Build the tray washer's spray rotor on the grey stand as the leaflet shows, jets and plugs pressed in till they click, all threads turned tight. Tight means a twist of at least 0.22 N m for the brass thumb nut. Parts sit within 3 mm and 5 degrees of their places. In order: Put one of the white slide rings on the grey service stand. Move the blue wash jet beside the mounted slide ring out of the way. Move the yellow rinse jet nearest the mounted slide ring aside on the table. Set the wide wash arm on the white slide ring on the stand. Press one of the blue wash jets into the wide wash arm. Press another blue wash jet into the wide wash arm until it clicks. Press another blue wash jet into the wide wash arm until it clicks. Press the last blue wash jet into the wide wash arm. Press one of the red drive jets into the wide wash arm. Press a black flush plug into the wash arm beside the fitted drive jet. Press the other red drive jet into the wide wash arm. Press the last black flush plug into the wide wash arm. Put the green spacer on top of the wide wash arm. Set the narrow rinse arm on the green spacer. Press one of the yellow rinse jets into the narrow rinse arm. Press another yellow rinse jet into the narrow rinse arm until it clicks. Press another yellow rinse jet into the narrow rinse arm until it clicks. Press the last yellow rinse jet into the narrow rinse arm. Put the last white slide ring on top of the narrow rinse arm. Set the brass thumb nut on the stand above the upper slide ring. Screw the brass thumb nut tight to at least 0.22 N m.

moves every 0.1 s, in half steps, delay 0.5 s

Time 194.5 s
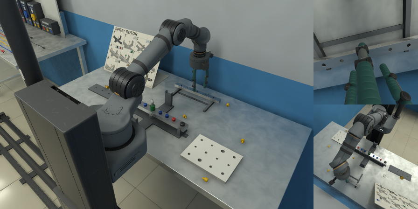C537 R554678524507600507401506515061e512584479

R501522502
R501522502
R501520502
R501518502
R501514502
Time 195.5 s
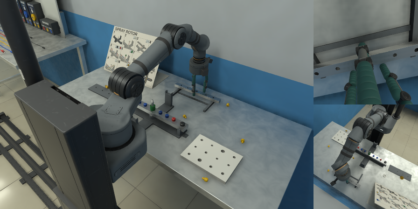C537 R555686526507599509401506515061e513589480

hold
R500502500
hold
hold
R500496500
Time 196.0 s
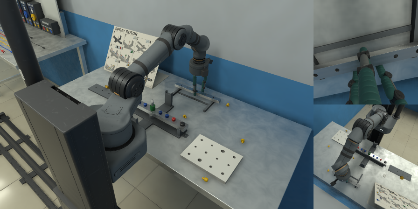C537 R555687526507599509401506515041e514590480

R500488500
R499472498500498500500
R493456495499494498500
R480442485497478500500
R463434473494464499500
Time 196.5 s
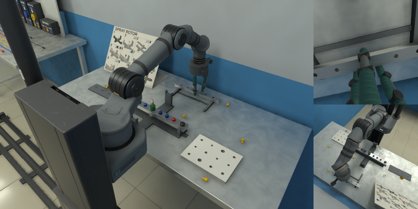C537 R555687526507599509401505515038e514590480

R450438460494458499500
R440448454494456499500
R436458449494454499500
R432464447493454501500
R431470445493456501500
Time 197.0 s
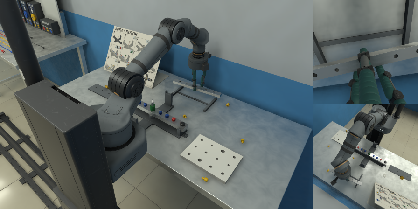C537 R552677524507599508400506503038e511582478

R431474445493456501500
R428476445493456501500
R429478444494456502500
R429482444494454502500
R428486445494454502500
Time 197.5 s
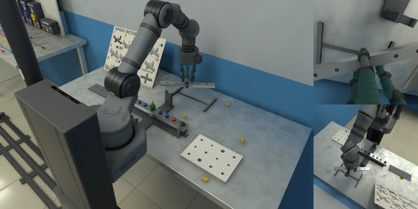C537 R533663509505600506410507458038e495560467

R427488444494456502500
R427490444494456502500
R427494444494456502500
R431498445494456502500
R438502452497460503500
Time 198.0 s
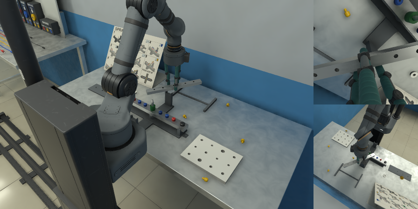C537 R516658496503600504432505426038e484551458

R447504460497468503500
R465506472497478503500
R480506485497486503500
R492504493
hold
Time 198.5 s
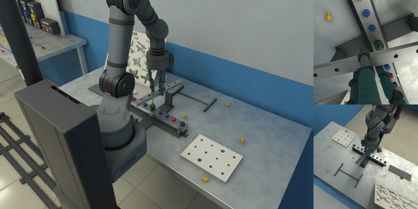C537 R495657480501600502471502404038e468543444

hold
R500498500
hold
hold
R498506501
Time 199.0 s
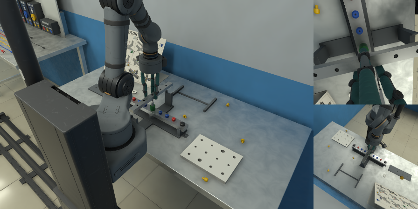C537 R489658476500600500483500402038e466543442

R498512501
R498516501502500499500
R500520500
R500528500e504508525
R500534500e507512531
R500526500e508512522
R500516500e501508514
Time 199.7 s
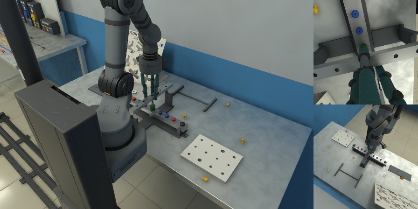C537 R489660476500600500482500402038e466543443

R500510500e499506511
R500510500e500506510
R500510500e501506507
R500508500e501506507
Re500504503
